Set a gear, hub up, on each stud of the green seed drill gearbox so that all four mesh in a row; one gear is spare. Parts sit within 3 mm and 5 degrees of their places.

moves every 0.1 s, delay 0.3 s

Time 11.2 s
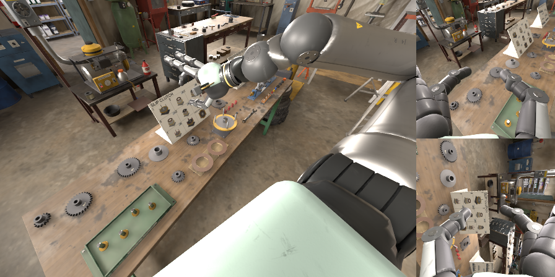C548 R485564356428554543459416536047t500467645i523603629m500531646r477603629e612533320 L371587263494525597598519501046t500533645i523398630m500469647r477398630e414614150

R522498542495516512500
R525503545494517513500
R528510548492519514500e502540498 Le500500499
R530518549491520514500e499546499
R528526547490520514500e494549500
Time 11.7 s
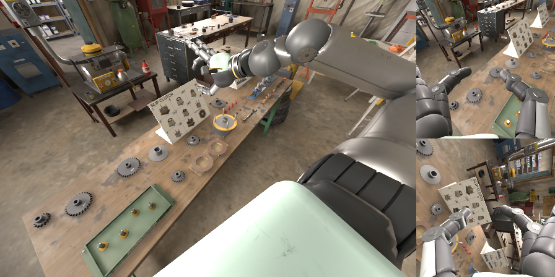C548 R493561374430544555484414548047t500467645i523603629m500531646r477603629e615546319 L371587263494525597598519501046t500533645i523398630m500469647r477398630e414614150

R526538544488520513500e490551500
R521546540486520512500e484552502
R515555534485519511500e478552502
R508561528484518511500e474551501
R501567521483518510500e469548501
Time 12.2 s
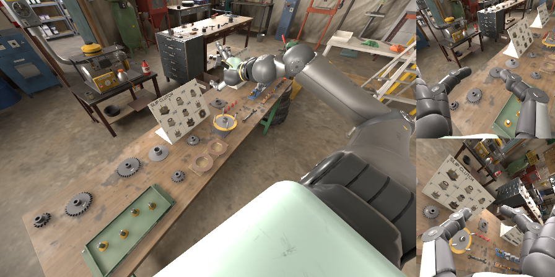C548 R508574401442540571525426562047t500467645i523603629m500531646r477603629e613571318 L371587263494525597598519501046t500533645i523398630m500469647r477398630e414614150

R494569514482517509500e465545501
R488570507481515508500e462542500
R482568500481514506500e460537500
R477564494482513505500e460532499
R473560488483511504500e461529498
